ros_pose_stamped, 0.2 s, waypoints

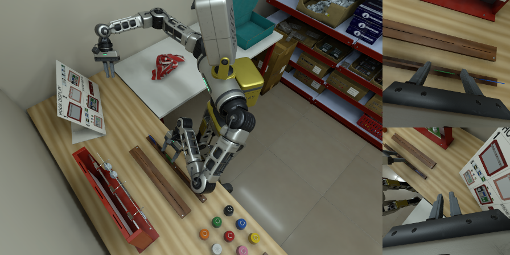R 523 -291 324, 14 48 -87, 96 -28 0, 15. L 338 114 92, 50 22 -84, 40 -92 0, 72. Base. Camera 381 631 1147, -16 -51 -84, -96 29 1
right_pose: {position: {x: 0.5229, y: -0.2915, z: 0.3238}, orientation: {x: -0.772, y: -0.580, z: -0.206, w: 0.156}}
right_gripper: {position: 0.0151}
left_pose: {position: {x: 0.3381, y: 0.1144, z: 0.0917}, orientation: {x: -0.938, y: -0.195, z: -0.280, w: 0.059}}
left_gripper: {position: 0.0721}
base: {forward: 0.0000, left: 0.0000, turn_left: 0.000}

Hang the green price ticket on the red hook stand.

right_pose: {position: {x: 0.5221, y: -0.2920, z: 0.3243}, orientation: {x: -0.773, y: -0.580, z: -0.207, w: 0.156}}
left_pose: {position: {x: 0.3380, y: 0.1145, z: 0.0872}, orientation: {x: -0.939, y: -0.196, z: -0.278, w: 0.058}}
left_gripper: {position: 0.0729}
base: {forward: 0.0004, left: 0.0000, turn_left: 0.000}
